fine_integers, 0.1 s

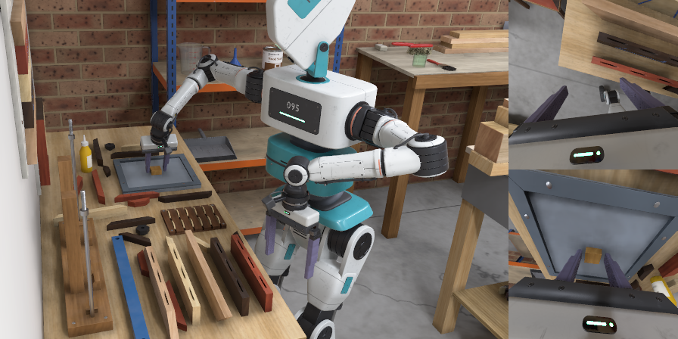R 220 -602 40, -18 -40 -90, 91 -41 0, 54. L 400 250 138, 0 0 -100, 0 -100 0, 128. Base. Camera 1347 1035 957, -65 -64 -42, -72 69 6
22034,-60191,3956,23816,15469,-5582,5447,39987,25011,13802,31413,25,9,12800,0,0,0

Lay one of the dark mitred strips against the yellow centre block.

22085,-59573,6162,23887,15509,-5431,5447,39972,25017,13804,31412,24,11,12800,-4,0,0
